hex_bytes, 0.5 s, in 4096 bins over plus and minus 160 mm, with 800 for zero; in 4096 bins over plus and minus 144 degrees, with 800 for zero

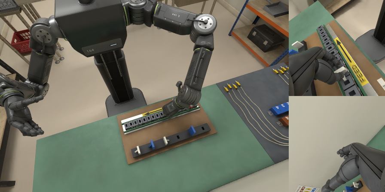R -329 354 156, 99 -8 -6, -3 32 -95, 81, tips 13 -10 103, 18 89 104, 3 90 105, -11 90 102, -24 88 86. L 100 678 316, 21 94 27, 90 -29 32, 6, tips 13 -28 104, 20 -46 105, 5 -47 105, -8 -35 47, -18 -35 43. Base. Camera 751, -5 86 51, 100 5 0

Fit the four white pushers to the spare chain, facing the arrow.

8008047FD80080080000080080080080080080080080080080080080080080080082284D6DF7FD7F47FCD847F28BA83480D78881780379E81C80180C804800800800800800800
